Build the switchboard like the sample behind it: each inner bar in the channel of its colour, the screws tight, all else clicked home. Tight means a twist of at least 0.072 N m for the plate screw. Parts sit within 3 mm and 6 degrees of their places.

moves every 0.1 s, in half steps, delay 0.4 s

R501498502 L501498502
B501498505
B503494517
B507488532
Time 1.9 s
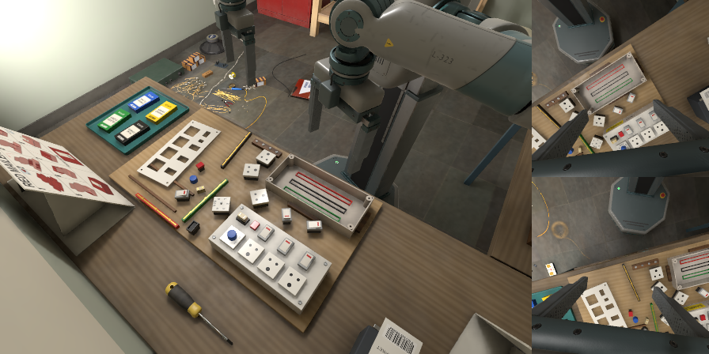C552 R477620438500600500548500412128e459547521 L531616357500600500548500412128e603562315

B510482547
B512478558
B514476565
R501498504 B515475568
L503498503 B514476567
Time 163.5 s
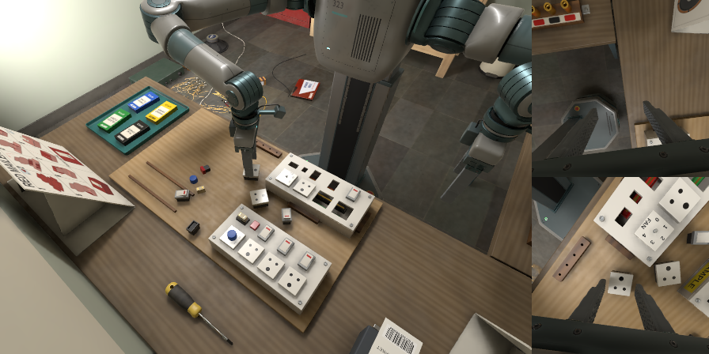C552 R483671392499600500488500401057e428589455 L607646353500600500440500420090e691584362

R500512503
R500506503
R500502503
hold
R500500503500500500460
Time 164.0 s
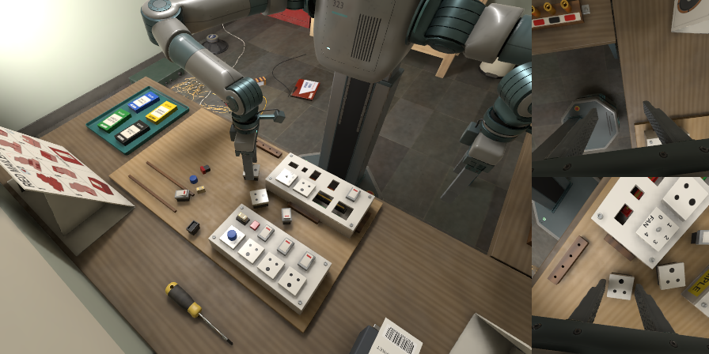C552 R483675392500600500488500401057e428591455 L606646353500600500440500420090e691584362

R500500503500500500460
R500500503500500500490
R500500503500500500490
R500496503500500500490
R500478503
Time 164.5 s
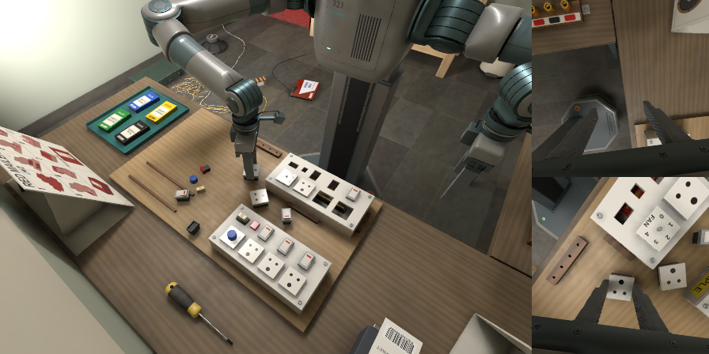C552 R483676392500600500488500401046e428591454 L607646353500600500440500420090e691584362

R500454503
R503416500500504500500
R512392495500512500500
R546400473500544500500
R584426448500580500500e558448423
R613456428500608500500
R625472421500618500500
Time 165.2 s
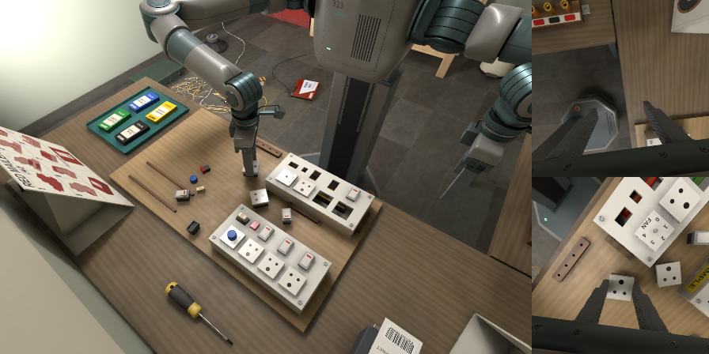C552 R483669391500600500488500401046e428588455 L606646353500600500440500420090e691584362

R626484422500622500500
R624490423499624498500
R624496423497624500500
R625502421497624500500
R625508421497622500500e626498417
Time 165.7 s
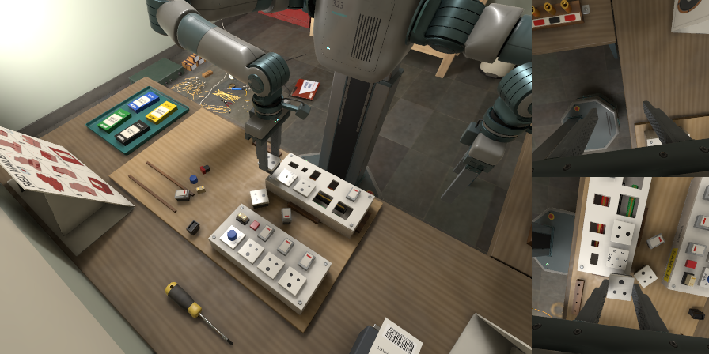C552 R500654380500600501437500422046e440577440 L607646352500600500440500420090e691584362

R623514422498620501500e631500425
R611522430498610501500
R595532441497594500500
R562538462497564500500
R531540481497534500500
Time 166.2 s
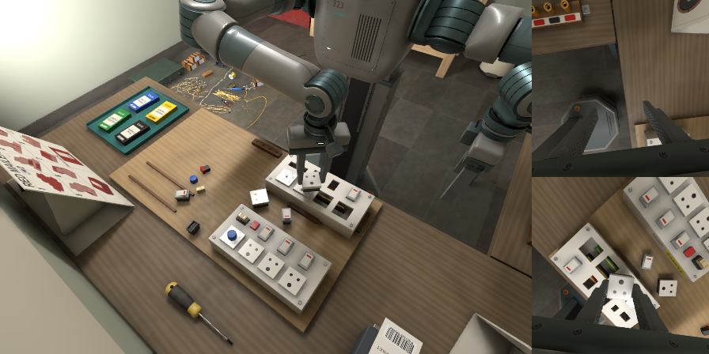C552 R526654363500600501400500503046e464576419 L606646353500600500440500420090e691584362

R509528495
R501514502499504498500
hold
hold
hold
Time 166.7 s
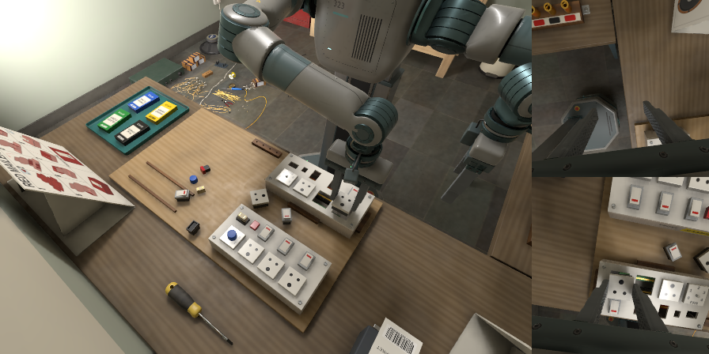C552 R545661351500600501420499560046e484579409 L607646353500600500440500420090e690583361

hold
hold
hold
R498498504
hold
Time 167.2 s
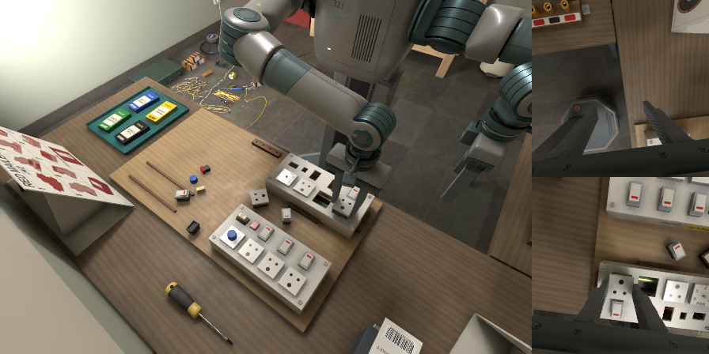C552 R545663351500600500421500561046e484580409 L607646353500600500440500420090e691584362

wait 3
R501500504498498501500
R501502504
R501502504
R500504503500500500500
R500504503
R500508503
R500512503
R500516503
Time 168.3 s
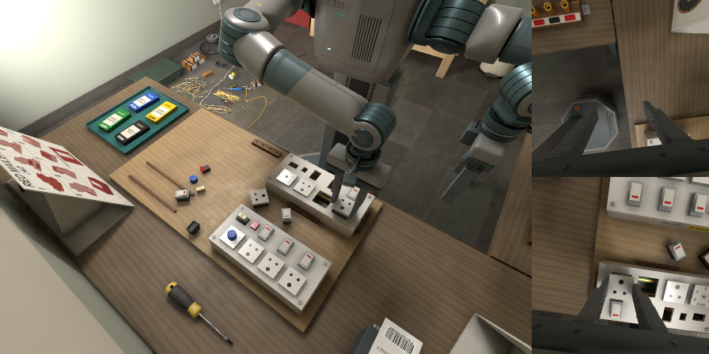C552 R545664351500600500420500560046e484580409 L607646353500600500440500420090e690584361

R500518503
R500522503
R498526504
R498530504
R498542504
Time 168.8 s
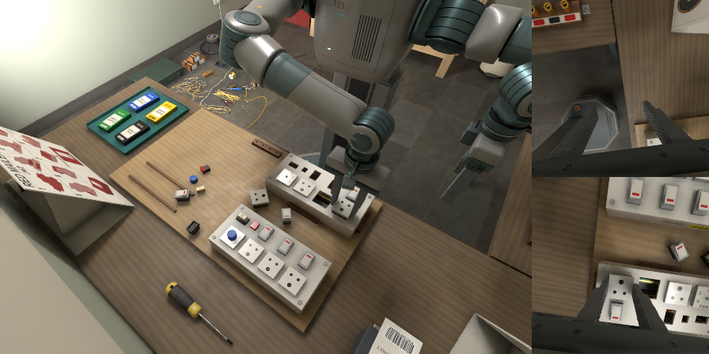C552 R545666351500600500420500560046e485582409 L607646353500600500440500420090e690584361

R498542504
hold
R498528504
R498516504
R498508504
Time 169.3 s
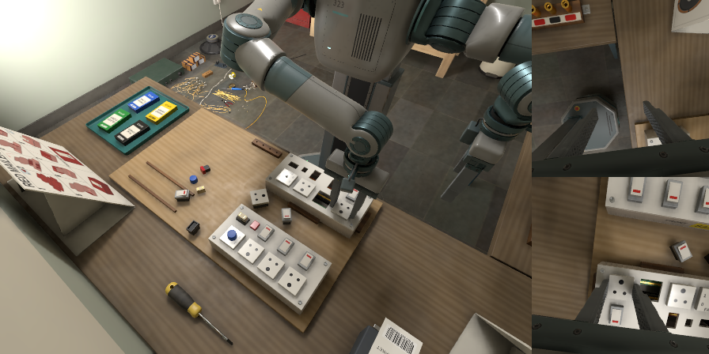C552 R545668351500600499420500560046e485584409 L607646353500600500440500420090e690583361

R498500504
hold
hold
hold
R500500506503500500510
